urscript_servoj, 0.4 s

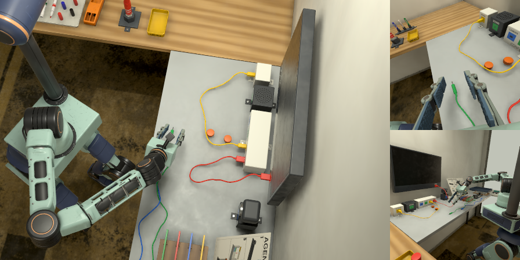R joints 52 81 84 126 -47 40 127, 352 270 108, -19 75 -63, 97 25 0, 49. Torso joints 316. Base. Camera 735 -240 1721, -18 32 -93, 83 56 3
servoj([0.9130, 1.4082, 1.4617, 2.2075, -0.8239, 0.6916, 2.2189])
rq_move(164)
set_torso([0.316])
set_base([0.000, 0.000, 0.0000])

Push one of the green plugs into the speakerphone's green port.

servoj([0.8826, 1.5290, 1.4028, 2.1297, -0.8542, 0.8176, 2.0603])
rq_move(159)
set_torso([0.318])
set_base([0.000, 0.000, -0.0001])
